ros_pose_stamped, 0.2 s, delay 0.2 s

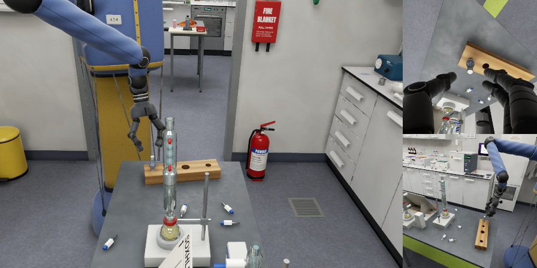R 603 -4 160, 35 7 -93, -22 98 0, 58, tips 0 -41 176, 15 40 178, -15 39 178. Camera 1770 -252 838, -82 33 -47, 36 93 4
pose: {position: {x: 0.6029, y: -0.0041, z: 0.1604}, orientation: {x: -0.108, y: 0.977, z: 0.018, w: 0.182}}
gripper: {position: 0.0576}
thumb: {thumb_x: 0.0000, thumb_y: -0.0407, thumb_z: 0.1765}
index: {index_x: 0.0152, index_y: 0.0396, index_z: 0.1779}
middle: {middle_x: -0.0152, middle_y: 0.0391, middle_z: 0.1778}

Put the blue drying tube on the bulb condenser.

pose: {position: {x: 0.6045, y: -0.0029, z: 0.1457}, orientation: {x: -0.110, y: 0.977, z: 0.020, w: 0.181}}
gripper: {position: 0.0573}
thumb: {thumb_x: 0.0000, thumb_y: -0.0408, thumb_z: 0.1764}
index: {index_x: 0.0152, index_y: 0.0400, index_z: 0.1777}
middle: {middle_x: -0.0152, middle_y: 0.0390, middle_z: 0.1777}
